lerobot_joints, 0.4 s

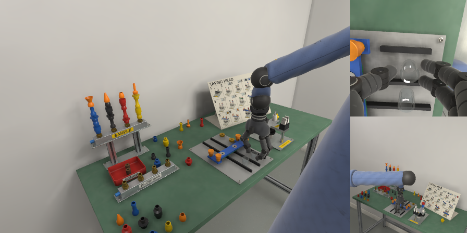R joints 102 52 -125 116 -65 -4 -43, 645 -343 889, 0 0 -100, -97 -23 0, 37, tips 0 -31 177, 15 29 178, -15 29 178. Torso joints 773. Base. Camera 40 272 1495, 84 -32 -44, -39 -92 -7
{"j1.pos": 102.5, "j2.pos": 52.5, "j3.pos": -124.6, "j4.pos": 115.7, "j5.pos": -64.7, "j6.pos": -3.6, "j7.pos": -43.1, "grip.pos": 24, "thumb_x.pos": 0.0, "thumb_y.pos": -30.9, "thumb_z.pos": 176.8, "index_x.pos": 15.2, "index_y.pos": 28.9, "index_z.pos": 177.8, "middle_x.pos": -15.2, "middle_y.pos": 28.7, "middle_z.pos": 177.8, "t1.pos": 772.6, "forward.pos": 0.0, "left.pos": 0.0, "turn_left.pos": 0.0}

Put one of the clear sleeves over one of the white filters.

{"j1.pos": 102.4, "j2.pos": 52.6, "j3.pos": -124.6, "j4.pos": 115.8, "j5.pos": -64.5, "j6.pos": -3.8, "j7.pos": -43.1, "grip.pos": 21, "thumb_x.pos": 0.0, "thumb_y.pos": -25.9, "thumb_z.pos": 176.8, "index_x.pos": 15.2, "index_y.pos": 24.9, "index_z.pos": 177.8, "middle_x.pos": -15.2, "middle_y.pos": 24.7, "middle_z.pos": 177.8, "t1.pos": 772.7, "forward.pos": 0.0, "left.pos": 0.0, "turn_left.pos": 0.0}
